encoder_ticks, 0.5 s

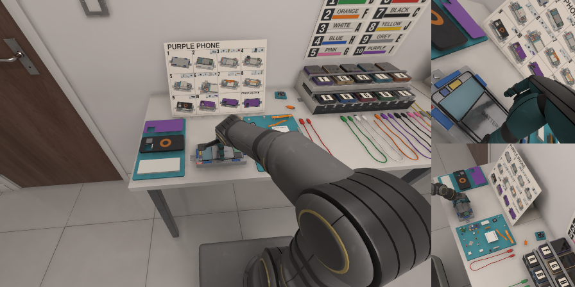R joints 2 -4 18 126 -24 23 35, 454 96 50, 2 -2 -100, 100 1 2, 57, tips 13 -9 104, 13 86 105, 5 36 62. Torso joints 386. Base. Head -5 48. Camera 18 152 557, 67 -6 -74, -9 -100 0
2072,1997,2255,3482,1776,2311,2442,57,13,-9,104,13,86,105,5,36,62,386,0,0,2048,1992,2594

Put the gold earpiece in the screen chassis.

2047,2028,1996,3432,2389,2376,1575,23,13,16,90,13,63,91,5,36,62,386,0,0,2048,1990,2594
